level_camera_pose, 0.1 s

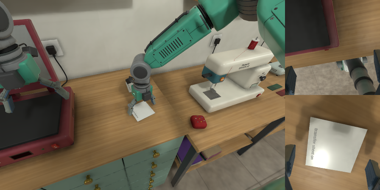R -2 457 399, 0 100 0, 86 0 51, 108. L -287 270 253, 0 100 0, 93 0 36, 116. Base. Head -21 43. Camera 1364, 0 68 73, 100 0 0
R500614350500600500586500551108 L428567313500600500593500536116 B500500500 E500500

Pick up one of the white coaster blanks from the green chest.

R499618351499600500586500551108 L428568313500600500593500536116
